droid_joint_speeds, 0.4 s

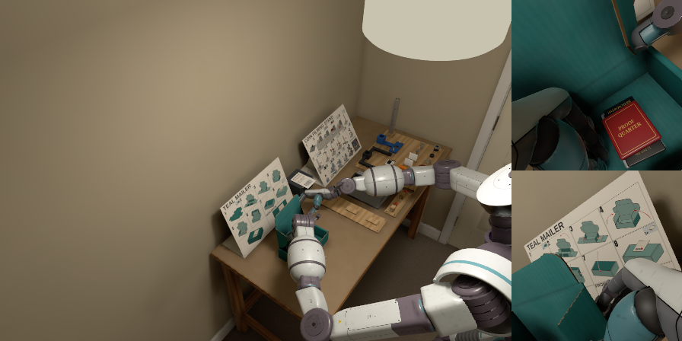R joints 75 36 -73 82 107 -18 27, 816 34 116, -11 89 -44, 99 12 0, 27, tips 20 32 154, 30 81 154, 6 78 155. L joints 69 36 -60 92 47 -85 53, 724 155 11, -37 -4 -93, -92 -10 37, 0, tips 20 -47 152, 30 -61 153, 6 -63 153. Torso joints 511. Base. Camera 35 973 1493, 56 -49 -66, -71 -70 -8

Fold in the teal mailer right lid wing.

[0.02, -0.04, -0.03, -0.02, -0.04, 0.02, 0.05, 0.86, 0.002, 0.017, -0.006, 0.000, -0.015, -0.003, 0.000, -0.006, -0.003, 0.00, 0.00, 0.00, 0.00, 0.00, 0.00, 0.00, 1.00, -0.002, 0.003, 0.001, 0.000, 0.000, 0.000, 0.000, 0.000, 0.000, 0.000, 0.000, 0.000, 0.000]
